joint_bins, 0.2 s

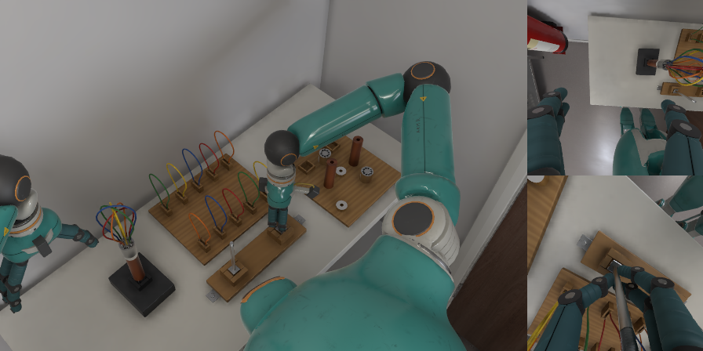R joints 82 80 -83 127 -92 70 118, 354 -247 73, -4 6 -100, -59 80 7, 0, tips 0 -7 145, 12 11 147, -12 3 145. L joints 114 72 -71 103 -67 102 -30, 430 209 352, 2 1 -100, 0 -100 -1, 126, tips 0 75 145, 12 -74 147, -12 -74 147. Torso joints 470. Base. Camera -105 275 1155, 42 -43 -80, -72 -70 0

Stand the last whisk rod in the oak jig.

128 128 128 128 128 128 128 7 128 125 128 128 130 128 128 131 128 128 128 128 128 128 128 128 255 128 128 128 128 128 128 128 128 128 128 128 128 128
